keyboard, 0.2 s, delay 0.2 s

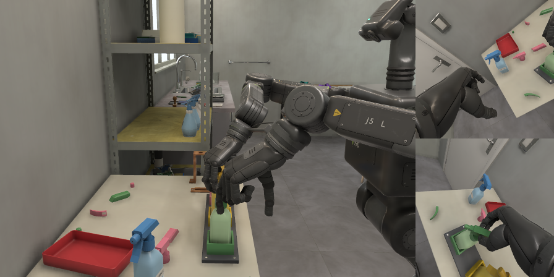R 37 372 860, -2 100 0, -84 -1 -54, 16, tips 14 31 124, 23 60 125, 6 63 125, -10 43 56, -22 42 51. L 69 297 593, 0 100 4, 100 0 -7, 52, tips 15 0 125, 15 -91 126, 6 -44 74, -10 -40 66, -21 -39 60. Base. Camera 564, 0 26 97, 100 0 0

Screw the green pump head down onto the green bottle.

R> r13 w3 z8 thumb 0 -4 0 index 0 3 0 middle 0 2 0 ring 0 0 2 little 0 0 2 L> d4 f47 w28 i8 e8 l2 x25 thumb 0 -8 0 index 0 7 0
